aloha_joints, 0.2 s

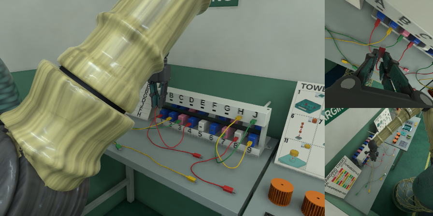R joints 142 20 37 107 -44 -58 45, 691 -82 154, 0 -1 -100, 7 -100 1, 15. Torso joints 501. Base. Camera -48 -472 435, 84 42 -34, 46 -89 2
[2.478, 0.351, 0.640, 1.874, -0.771, -1.011, 0.790, 0.13, 0.501, 0.000, 0.000, 0.000]

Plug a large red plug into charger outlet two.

[2.481, 0.318, 0.610, 1.814, -0.719, -1.015, 0.920, 0.07, 0.500, 0.000, 0.000, 0.000]
